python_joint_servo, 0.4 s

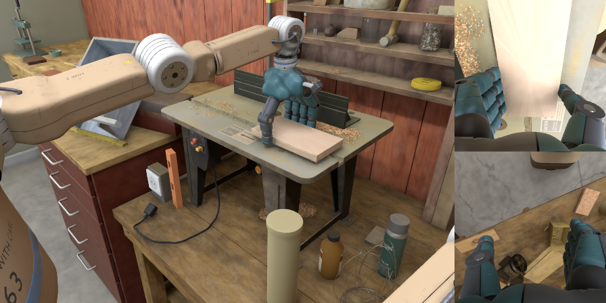R joints 57 16 62 19 -117 -80, 664 -241 308, 0 0 -100, 0 100 0, 156, tips 0 -96 181, 43 93 184, 14 93 184, -14 93 184, -43 93 184. L joints 89 32 7 -164 97 -169, 725 406 430, 3 3 -100, -91 -41 -4, 113, tips 0 71 180, 43 -68 184, 14 -68 184, -14 -68 184, -43 -68 184. Torso joints 567. Camera 306 -434 869, 24 84 -48, 95 -30 -5
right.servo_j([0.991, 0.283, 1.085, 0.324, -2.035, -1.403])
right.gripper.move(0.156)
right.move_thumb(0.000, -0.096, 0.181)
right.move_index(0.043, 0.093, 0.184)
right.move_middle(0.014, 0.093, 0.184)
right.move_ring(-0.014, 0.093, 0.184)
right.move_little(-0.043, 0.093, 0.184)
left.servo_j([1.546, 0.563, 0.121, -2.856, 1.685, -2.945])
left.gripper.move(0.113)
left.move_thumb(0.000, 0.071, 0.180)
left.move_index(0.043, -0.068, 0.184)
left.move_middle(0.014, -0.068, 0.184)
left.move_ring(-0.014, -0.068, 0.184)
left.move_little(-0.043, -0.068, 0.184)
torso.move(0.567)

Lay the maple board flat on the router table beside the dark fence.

right.servo_j([0.995, 0.285, 1.089, 0.327, -2.041, -1.401])
left.servo_j([1.468, 0.566, 0.272, -2.828, 1.757, -2.920])
left.gripper.move(0.099)
left.move_thumb(0.000, 0.041, 0.180)
left.move_index(0.043, -0.054, 0.185)
left.move_middle(0.014, -0.054, 0.185)
left.move_ring(-0.014, -0.054, 0.185)
left.move_little(-0.043, -0.054, 0.185)
torso.move(0.564)
